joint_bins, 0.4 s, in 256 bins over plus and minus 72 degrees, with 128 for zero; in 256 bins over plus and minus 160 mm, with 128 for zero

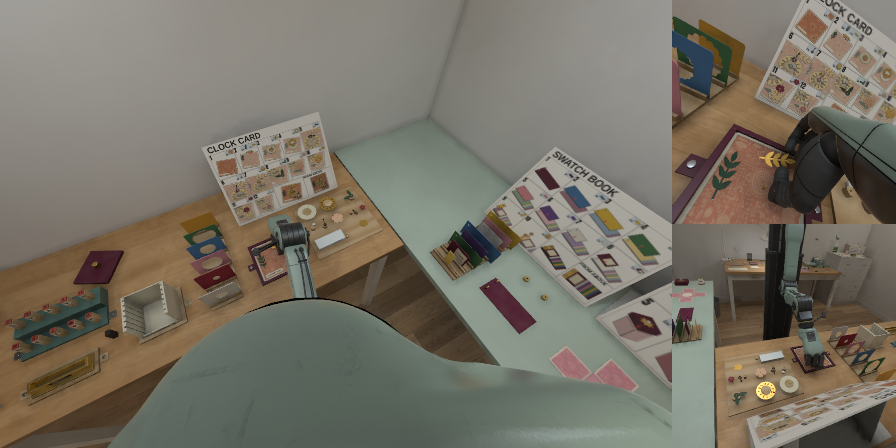R joints 2 3 103 10 -67 -3, 609 38 14, 4 13 -99, 100 4 4, 15, tips 22 32 129, 23 81 130, 8 52 89, -14 48 79. Torso joints 664. Base. Camera 98 -21 832, 53 -17 -83, -30 -96 0

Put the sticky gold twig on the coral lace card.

125 128 128 122 129 137 35 128 128 128 128 128 128 128 128 128 128 128 128 128 128 128 128
